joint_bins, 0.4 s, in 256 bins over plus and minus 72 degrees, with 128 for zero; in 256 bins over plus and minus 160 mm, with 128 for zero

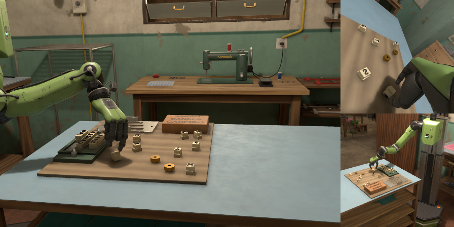R joints 10 35 100 -95 52, 471 -444 58, -12 -8 -99, 55 -83 0, 20, tips 15 23 124, 16 71 126, 6 44 74, -10 40 66. Torso joints 734. Base. Camera 431 -1369 407, 21 94 -27, 97 -23 -3

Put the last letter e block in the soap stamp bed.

122 129 133 143 83 53 128 128 128 128 128 128 128 128 128 128 128 128 128 128 128 128
